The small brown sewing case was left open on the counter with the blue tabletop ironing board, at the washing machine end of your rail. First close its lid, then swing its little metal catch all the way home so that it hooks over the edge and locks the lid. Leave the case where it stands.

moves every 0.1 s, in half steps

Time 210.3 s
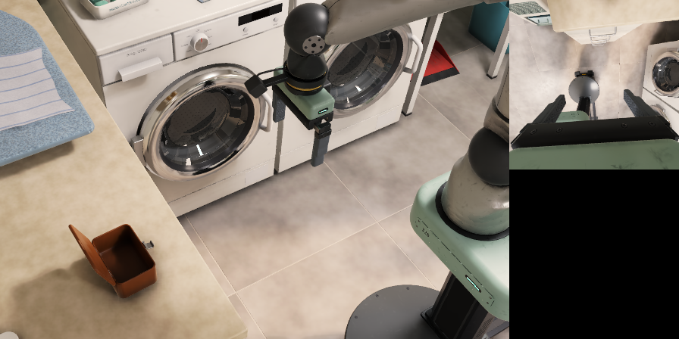C549 R524706449500600500448500586110e612625458

R500500500500500500494
R485500494497508501500
R462500486492518502487
R433504476486530504500
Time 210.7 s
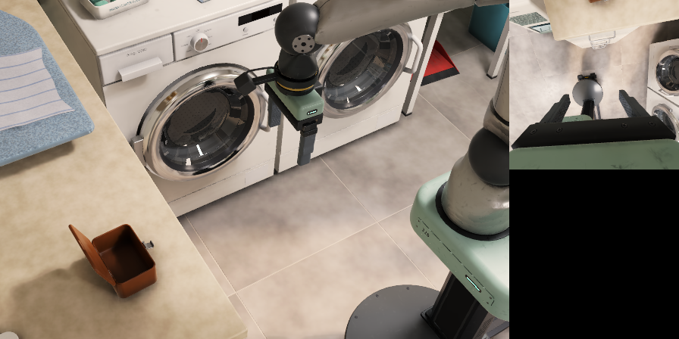C549 R519706447499600496457503590092e608625456

R411506471482542504488
R398508465479548504500
R395510466478550506489
R395512466478550506500
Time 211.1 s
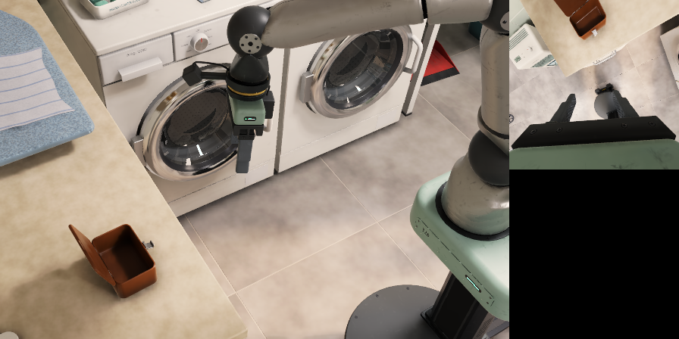C549 R497708440492598482491517598069e592629447

R394514468478550506488
R394516468478550506500
R396518469478550506489
R397524467478550506500
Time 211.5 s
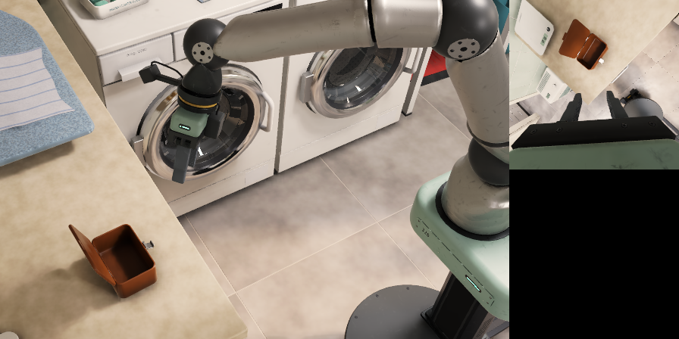C549 R473712433480594473527532591046e575637442

R397528467477550508500
R400532466477550508500
R401536467478550506500
R408540467478548506500
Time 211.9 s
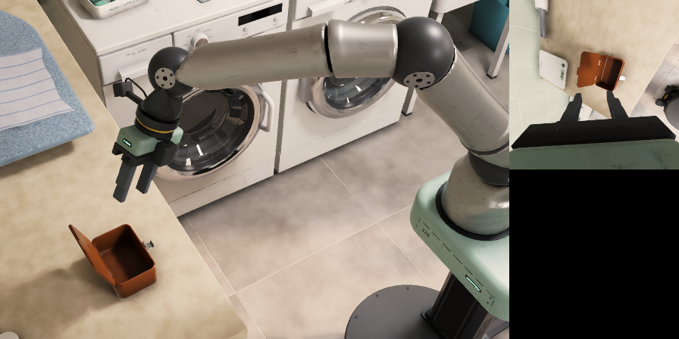C549 R451719426465588468556547568046e562647437

R419544468480546507500e457546471
R438540472484538505500
R457534478488526505500
R476520489494516503500
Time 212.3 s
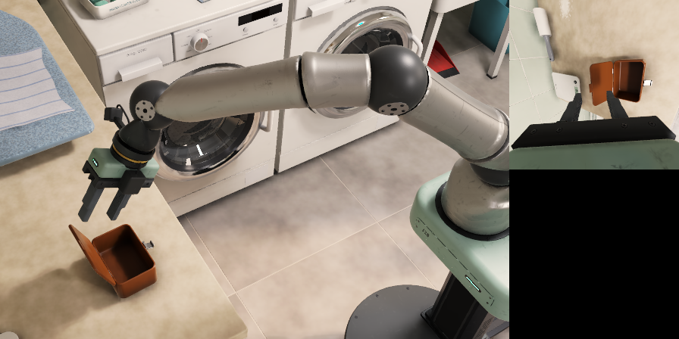C549 R439728421454583469569555547046e554656433

hold
R499500497499502502500
R500500500
hold
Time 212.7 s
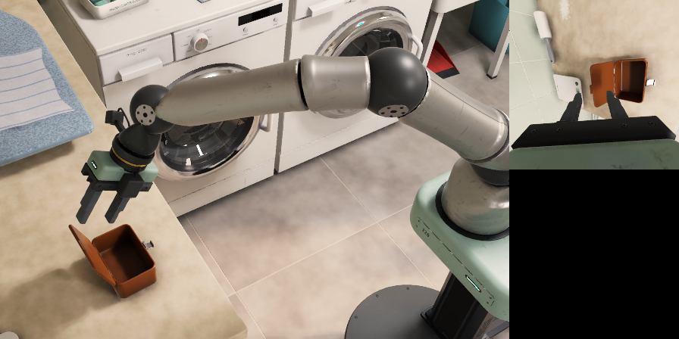C549 R439728421453583469569556545046e553656432

R496518491500498500500
R488544480
R481556476500498500500
R475548479
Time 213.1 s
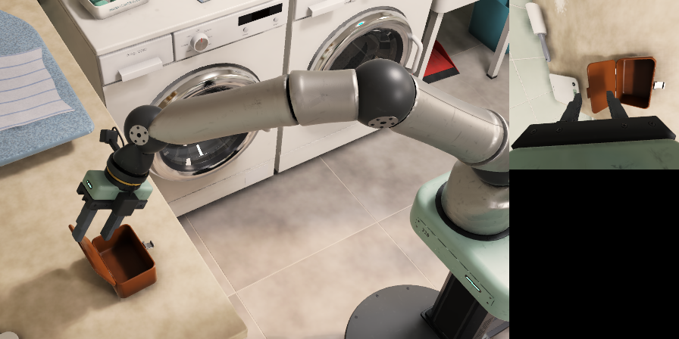C549 R436737416454583469569556546046e550661431

R478538486
R486534492
R500520500
R514506508
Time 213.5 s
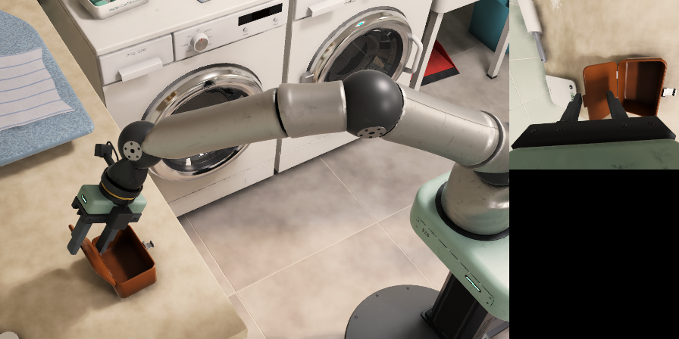C549 R434743415454583469569556546046e546665430

R524494514
R529490521
R535494527
R544498532
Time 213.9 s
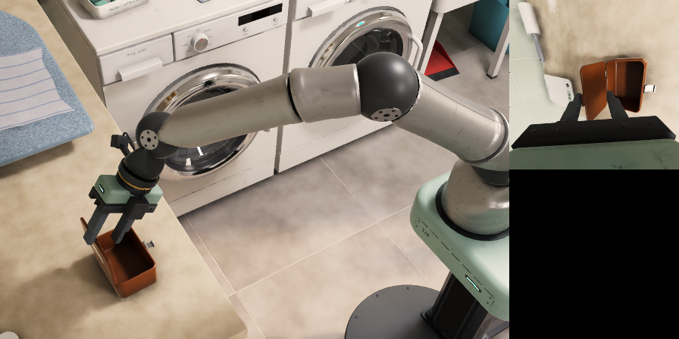C549 R441741420453583469569556546046e551659432

R549508532500500500500
R549518532498500503500
R544528532497500505500e519472527
R540534527494500506500e512480532
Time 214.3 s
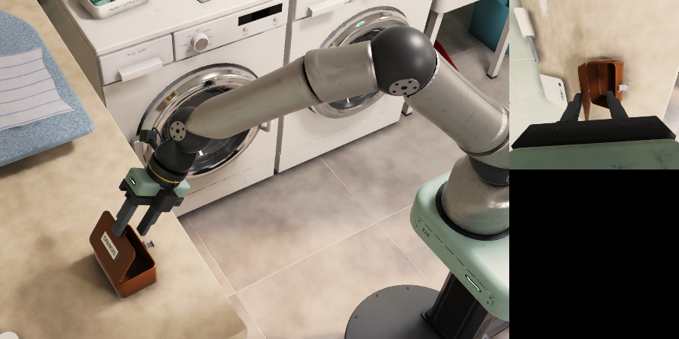C549 R451746427451581467567559545046e556651438

R534540521493500508500e503488536
R526544519496500507500e496496536
R518544513496500507500e489504533
R511540509495500504500e485508526
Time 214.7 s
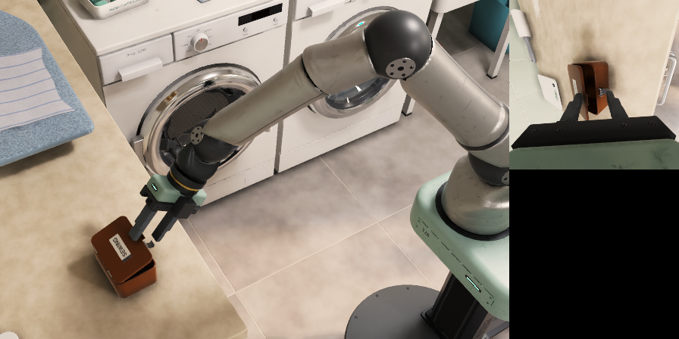C549 R457755431446576464563565543046e556650446

R507536504494498506500e484510525
R502530501491498511500
R500520500493500512500
R502508501
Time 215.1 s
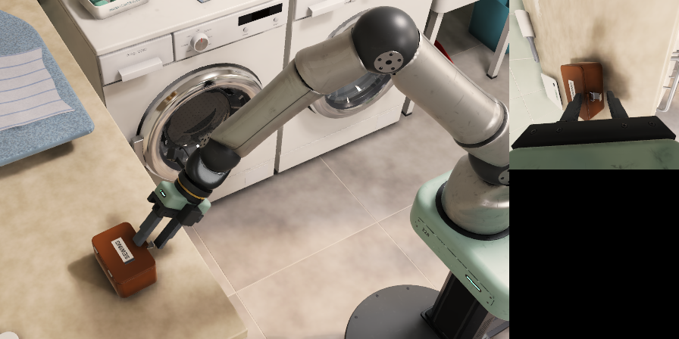C549 R457760431441570460558571540047e553652451

R502506501500500500500
hold
hold
R500506500500500500495
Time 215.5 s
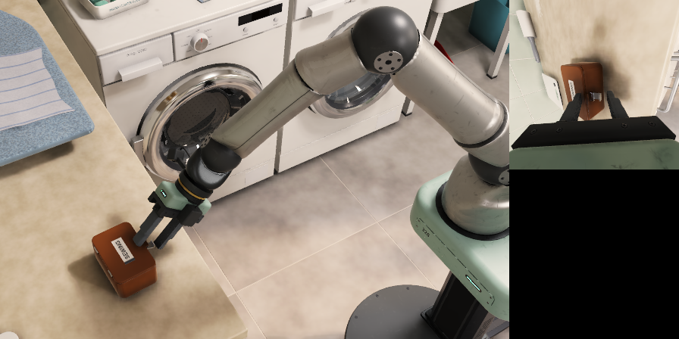C549 R457760431441570460558572539047e553652451

R499508497492498509500
R497510496484500521492
R497510496486500520500
R497510498492500514495
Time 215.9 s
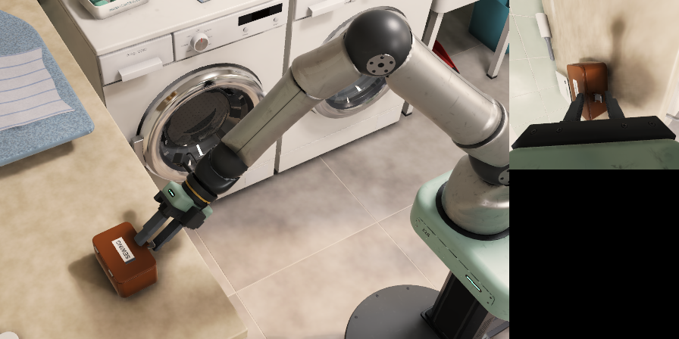C549 R456760430431556454546583532036e550654452

R498506499499500502500
R500506500507500488494
R503504499513498477500
R503506499518498471495
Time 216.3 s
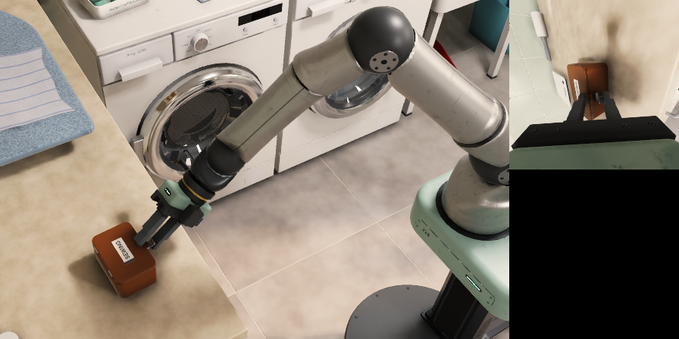C549 R456759430437564456553577535029e551653452

R501504498522500469500
R501504498522500469495
R499504497521500471500
R499506497519500474495
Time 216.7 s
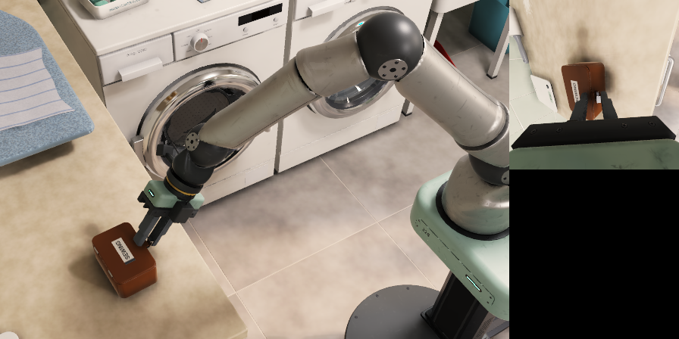C549 R456758430451581467567559546021e553652447

R499504497518500476500
R498506499516500475496
R497506496514500478500
R498506499511500485495
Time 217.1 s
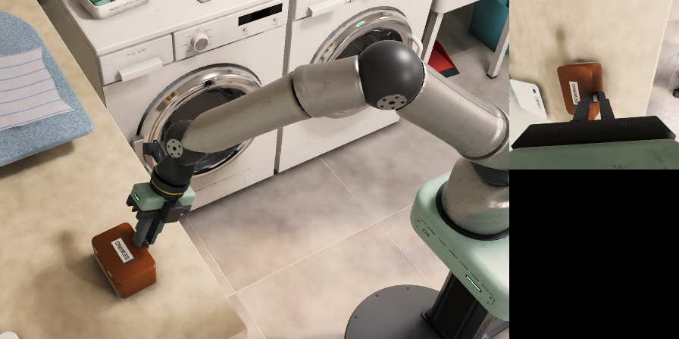C549 R455757430464590475574543551015e552656435

R498506499509502489500
R498508499509502489500
R500508500507500492500
R500508500
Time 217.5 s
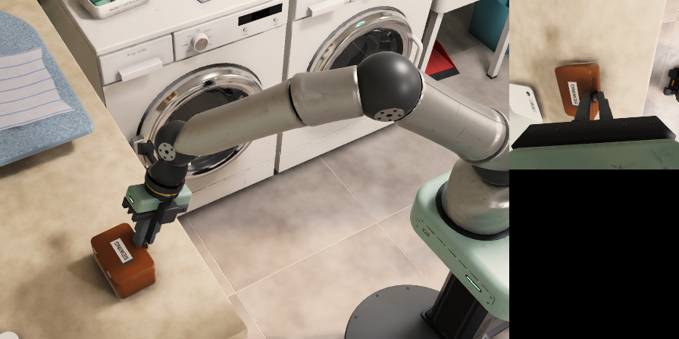C549 R455757430469593479577537552014e552658432

hold
hold
R502496501
R505482503501500498513
R510462506
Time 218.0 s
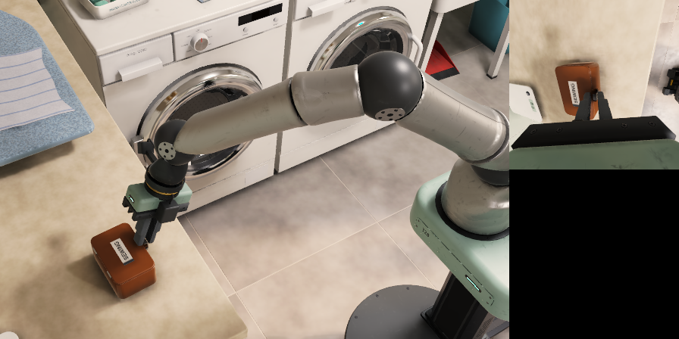C549 R456755430470593479577537552017e552657432

R515444511500500500540
R524432518502500501540
R533428523500500500540
R530434519500500500540
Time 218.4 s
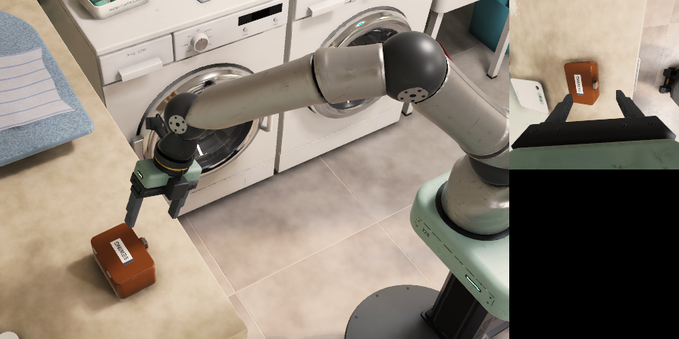C549 R461741434469593479577537552096e560649434

R519448515501500498514
R510472506
hold
hold
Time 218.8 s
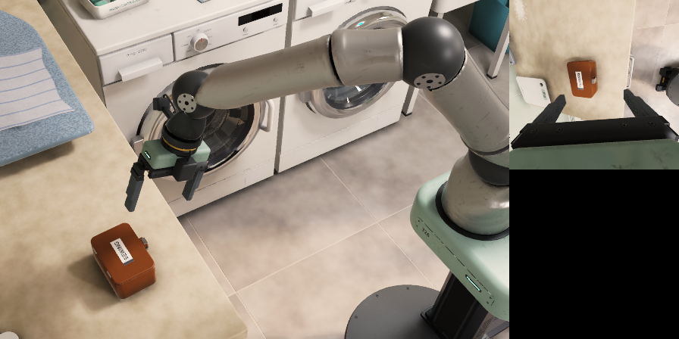C549 R464734436470593479577537552110e565645435

hold
hold
hold
hold
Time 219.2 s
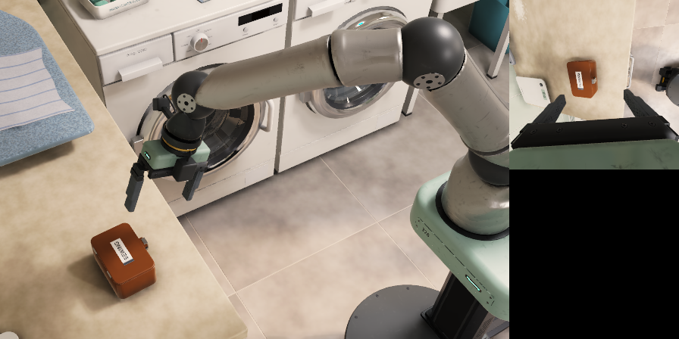C549 R464734436470593479577536552110e564645435

hold
hold
hold
hold
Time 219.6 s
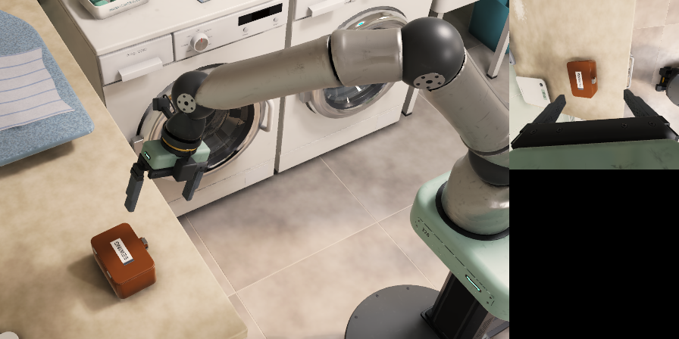C549 R464734436470593479577536552110e564645435

done
